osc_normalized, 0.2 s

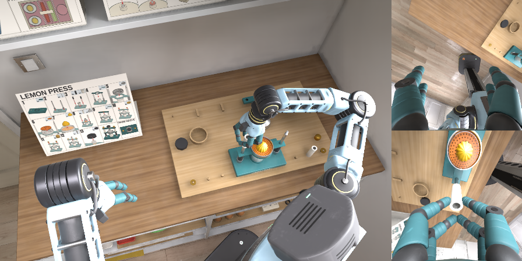R 378 -222 1118, 5 19 -98, -97 25 0, 16, tips 18 -17 130, 19 16 131, -19 6 128, -19 -6 128. L 412 261 1386, 0 0 -100, 0 -100 0, 112, tips 19 66 131, 19 -66 131, -19 -66 131, -19 66 131. Base. Camera 173 210 2047, 33 -32 -89, -69 -72 0

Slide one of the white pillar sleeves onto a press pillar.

[0.002, 0.001, -0.199, 0.000, 0.000, 0.000, 0.97, 0.000, 0.000, 0.000, 0.000, 0.000, 0.000, 0.000, 0.000, 0.000, 0.000, 0.000, 0.000, 0.000, 0.000, 0.000, 0.000, 0.000, 0.000, -1.00, 0.000, 0.000, 0.000, 0.000, 0.000, 0.000, 0.000, 0.000, 0.000, 0.000, 0.000, 0.000, 0.000, 0.000, 0.000]
